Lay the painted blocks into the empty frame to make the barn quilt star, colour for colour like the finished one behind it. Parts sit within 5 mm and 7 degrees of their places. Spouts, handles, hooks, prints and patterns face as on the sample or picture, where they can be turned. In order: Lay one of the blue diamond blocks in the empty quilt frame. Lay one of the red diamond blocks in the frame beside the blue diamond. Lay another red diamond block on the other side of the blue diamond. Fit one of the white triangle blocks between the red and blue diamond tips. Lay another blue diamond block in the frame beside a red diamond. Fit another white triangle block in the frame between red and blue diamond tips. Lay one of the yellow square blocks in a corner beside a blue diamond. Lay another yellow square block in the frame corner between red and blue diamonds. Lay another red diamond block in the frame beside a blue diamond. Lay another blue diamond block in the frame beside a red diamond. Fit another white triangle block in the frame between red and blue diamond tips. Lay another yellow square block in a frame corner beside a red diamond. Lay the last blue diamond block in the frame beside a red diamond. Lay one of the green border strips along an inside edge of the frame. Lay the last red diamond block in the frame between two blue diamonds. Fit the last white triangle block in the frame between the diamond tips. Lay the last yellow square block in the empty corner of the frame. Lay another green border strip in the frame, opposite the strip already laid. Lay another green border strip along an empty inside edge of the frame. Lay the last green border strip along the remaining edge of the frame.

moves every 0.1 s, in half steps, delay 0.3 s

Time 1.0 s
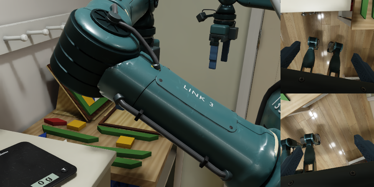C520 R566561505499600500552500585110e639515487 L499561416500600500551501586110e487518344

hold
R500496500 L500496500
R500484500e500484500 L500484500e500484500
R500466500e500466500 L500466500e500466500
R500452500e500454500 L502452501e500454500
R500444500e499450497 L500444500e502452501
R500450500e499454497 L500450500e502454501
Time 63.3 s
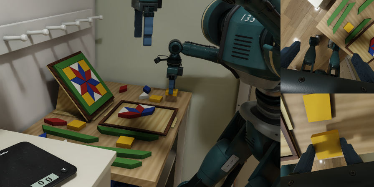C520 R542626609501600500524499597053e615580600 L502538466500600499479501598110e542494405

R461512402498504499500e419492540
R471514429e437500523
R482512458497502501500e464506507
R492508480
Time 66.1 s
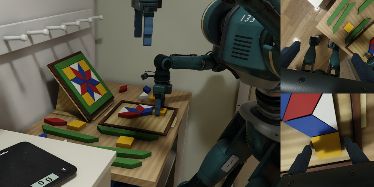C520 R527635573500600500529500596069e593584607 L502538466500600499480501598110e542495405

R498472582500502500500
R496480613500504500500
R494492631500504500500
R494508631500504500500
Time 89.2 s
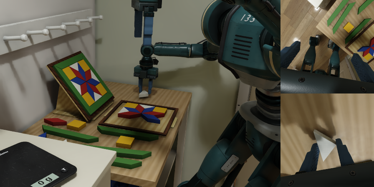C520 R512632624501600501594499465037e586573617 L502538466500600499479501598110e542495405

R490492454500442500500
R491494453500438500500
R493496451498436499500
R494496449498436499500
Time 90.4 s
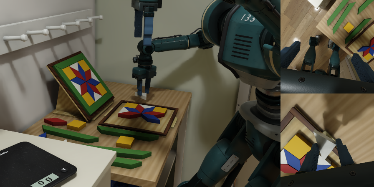C520 R508625598500600501569499572037e579561623 L502538466500600499480501598110e542494405

R510498451498438499500
R512500451498438499500
R514500452498438499500e470470507
R515502455500436500500e468478502
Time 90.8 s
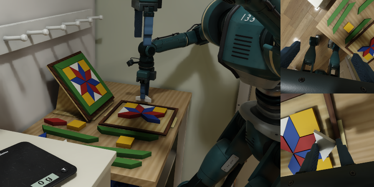C520 R509625587500600501529499596037e574557624 L502538466500600499480501598110e542494405

R518502453500436500500
R518502453499438502500
R519502456500438500500
R521502456498436499500
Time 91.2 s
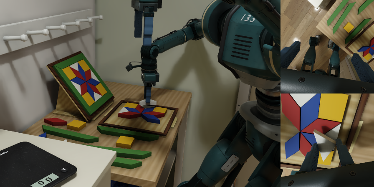C520 R512625577500600500483500599037e567552625 L502538466500600499479501598110e542495405

R524502455498436499500
R525504458500438500500
R525504458500438500500
R525506462500442500500
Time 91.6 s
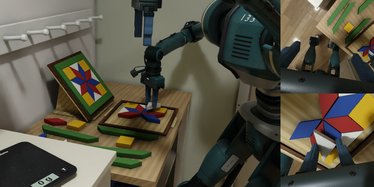C520 R516625568500600500441500580037e564555624 L502538466500600499480501598110e542495405

R522508467500450500500
R517508476500464500500
R511508487500478500500
R506506494500490500500
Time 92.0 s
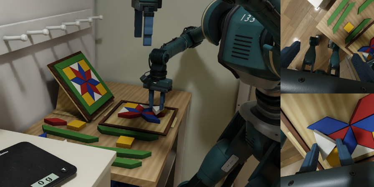C520 R522626559500600500412500547037e563561621 L502538466500600499480501598110e542495405

hold
hold
R500500500500500500500
hold
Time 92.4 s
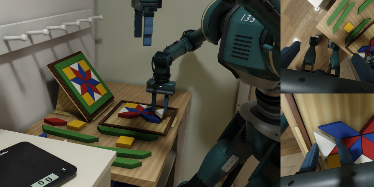C520 R524628555500600500404500529037e562564620 L502538466500600499480501598110e542495405

R500502500
R500506500
R500510500
R499516502
R499518502
R494516504
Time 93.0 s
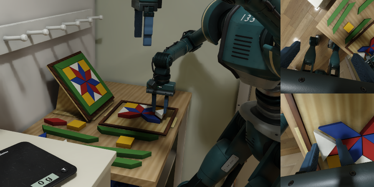C520 R524629555500600500404500529037e562565619 L502538466500600499480501598110e542495405

R494510504
R497508503
R500506500
hold
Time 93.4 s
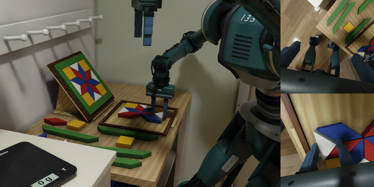C520 R524632556500600500404500529037e563566619 L502538466500600499479501598110e542495405

hold
hold
R500500500500500500515
hold
hold
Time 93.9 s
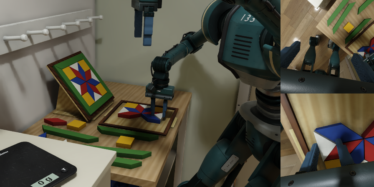C520 R524633556500600500404500529037e563566619 L502538466500600499480501598110e542495405

hold
R500496500
R500492500
R491468482
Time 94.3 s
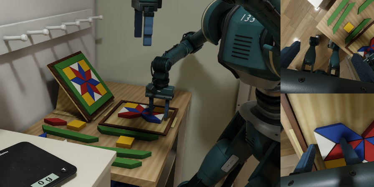C520 R524633556500600500404500529052e563566619 L502538466500600499480501598110e542495405

R477432448
R469414424
R468426420e415554431
R476452439e424524449
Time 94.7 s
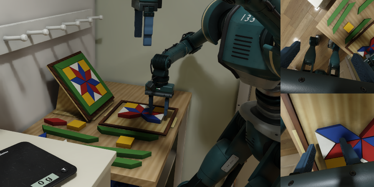C520 R522628553500600500404500529052e562567618 L502538466500600499480501598110e542495405

R487478470e460504476
hold
hold
hold
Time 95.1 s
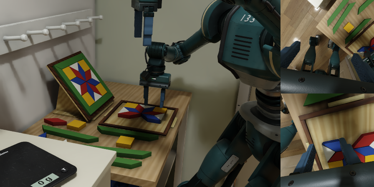C520 R516615539500600500404500529052e547577606 L502538466500600499479501598110e542495405

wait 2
B500500496
B500501489
B500502479
B499503470
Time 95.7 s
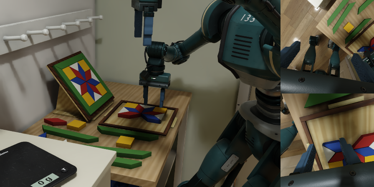C520 R516615539500600500404500529052e546577606 L502538466500600499480501598110e542495405

B499504462
B499505455
B500506448
B500507441
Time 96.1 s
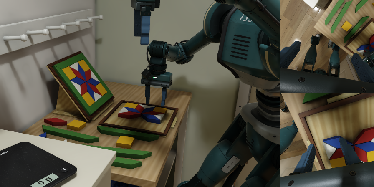C520 R519615542500600500406500534052e552577608 L501538471500600499485501599110e538495407

B500508434
B499508429
B499508425
B499508421
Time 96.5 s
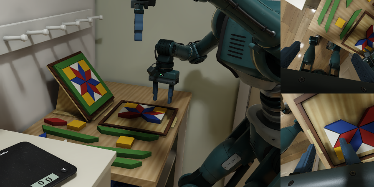C520 R527615552500600500412500548052e570577612 L499538484500600499500501600110e526495416

B500509418
B500509416
B499509415
B499509414
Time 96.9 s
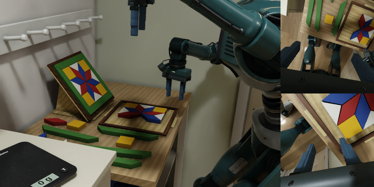C520 R542615563500600500425500566052e596577612 L499538503500600499521501598110e511495431

B499510415
B500510416
B500509419
B500508423
